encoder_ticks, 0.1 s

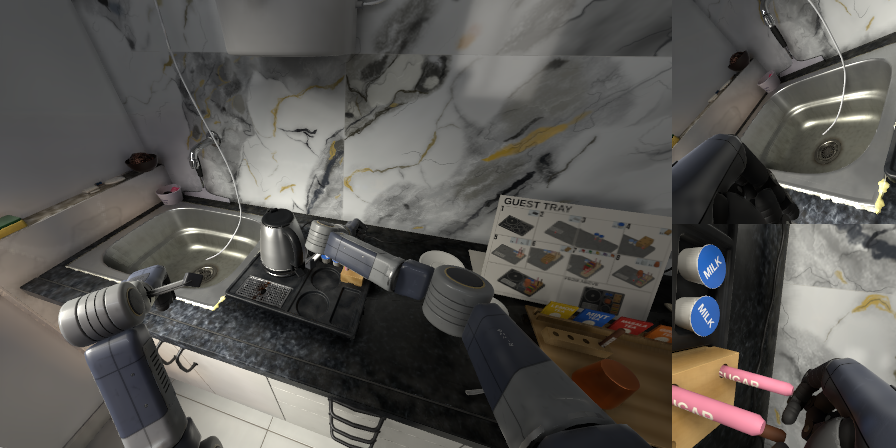R joints -7 73 -80 44 13 -84 24, 680 -79 962, 12 -78 -62, 98 21 -7, 8, tips 17 30 106, 18 61 108, 7 44 67, -10 41 59, -22 40 54. L joints 17 19 13 124 -4 -91 -2, 443 395 1006, 21 13 -97, -83 -50 -25, 0, tips 21 -44 80, 17 -48 125, 6 -44 74, -10 -40 66, -22 -39 60. Torso joints 598. Base. Camera 121 4 1473, 80 2 -61, 3 -100 0
1966,2884,1143,2546,2193,1090,2325,8,17,30,106,18,61,108,7,44,67,-10,41,59,-22,40,54,2238,2267,2193,3462,1997,1008,2029,0,21,-44,80,17,-48,125,6,-44,74,-10,-40,66,-22,-39,60,598,0,0,2048

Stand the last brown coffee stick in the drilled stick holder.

1971,2899,1152,2559,2199,1075,2309,9,17,30,106,18,64,108,7,44,73,-10,39,62,-22,40,56,2238,2267,2193,3462,1997,1008,2029,0,21,-44,80,17,-48,125,6,-44,74,-10,-40,67,-22,-39,60,598,0,0,2048
